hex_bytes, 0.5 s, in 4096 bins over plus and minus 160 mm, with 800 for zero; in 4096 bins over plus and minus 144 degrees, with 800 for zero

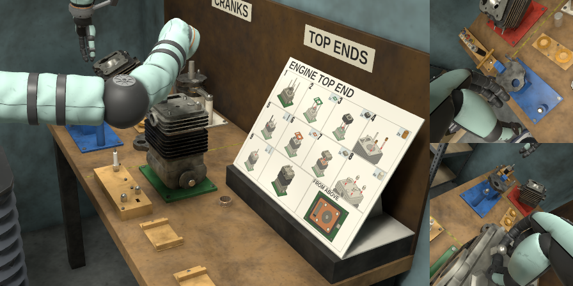R -127 484 1211, 0 100 -2, -47 2 88, 3, tips 14 28 89, 15 51 91, 6 36 61. L -329 430 1402, 19 91 -38, 42 -42 -80, 32, tips 13 -16 105, 20 -61 105, 5 -62 105. Base. Camera 1477, 1 44 90, 100 -2 0

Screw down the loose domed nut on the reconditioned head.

8027E1809800803B53FFF8068117F880A7DF7F98018017C9800800800800800800989800800800800800800800800800800800800
